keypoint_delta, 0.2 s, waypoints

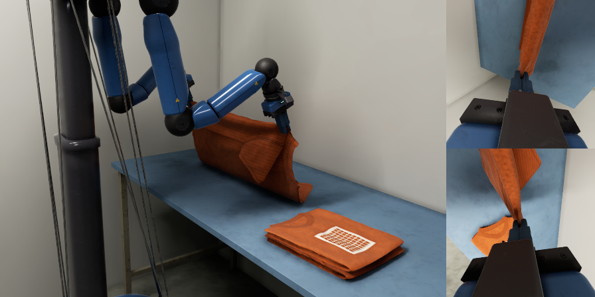R 215 335 1507, 34 91 23, 75 -41 52, 5. L -146 335 2029, 33 91 23, -75 41 -53, 5. Base. Camera 1435, 0 26 97, 100 -1 0

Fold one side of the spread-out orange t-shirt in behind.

R505473504514494509506496504 L505473504507498505513492508
